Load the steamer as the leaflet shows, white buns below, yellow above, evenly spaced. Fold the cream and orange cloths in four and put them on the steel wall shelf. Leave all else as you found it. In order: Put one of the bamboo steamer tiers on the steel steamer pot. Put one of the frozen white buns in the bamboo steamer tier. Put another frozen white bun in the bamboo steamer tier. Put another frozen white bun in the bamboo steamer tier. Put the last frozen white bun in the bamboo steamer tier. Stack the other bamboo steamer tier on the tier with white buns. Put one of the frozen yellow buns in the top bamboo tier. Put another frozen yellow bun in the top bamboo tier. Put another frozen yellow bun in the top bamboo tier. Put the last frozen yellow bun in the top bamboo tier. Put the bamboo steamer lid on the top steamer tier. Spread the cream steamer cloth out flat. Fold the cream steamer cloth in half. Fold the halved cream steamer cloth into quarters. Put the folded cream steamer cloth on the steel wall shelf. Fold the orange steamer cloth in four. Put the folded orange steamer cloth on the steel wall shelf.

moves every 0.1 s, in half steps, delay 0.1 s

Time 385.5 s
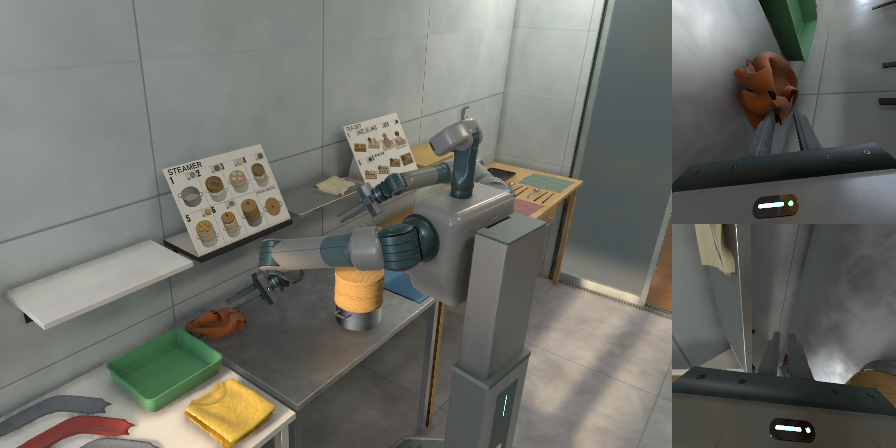C524 R505710731423561518552577462015e635663751 L402774669413545480456411490034e454692615

L484484495
L486486494
L490490495
L492490494
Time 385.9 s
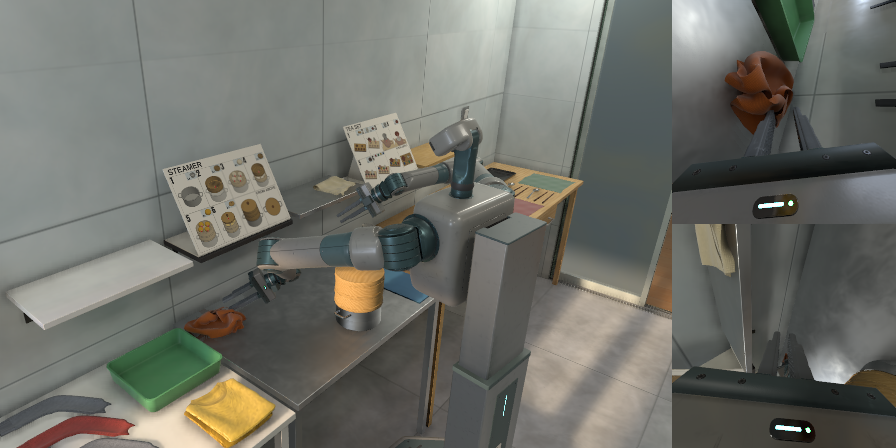C524 R505710731423561518552577462015e635663751 L399772669413545480456411490034e453690614

hold
hold
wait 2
L499500503
L497502505
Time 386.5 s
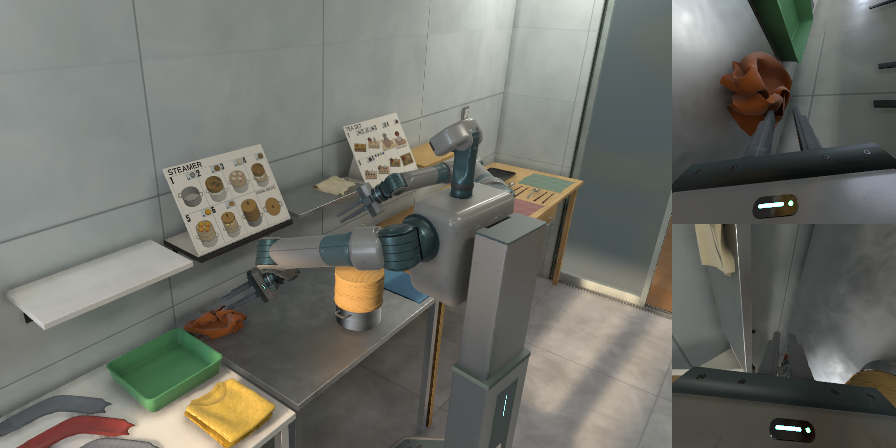C524 R505710731423561518552577462015e635663751 L398771668413545480456411490034e452690613

L495504506
L491504505
L488506502
L485506498e507502510
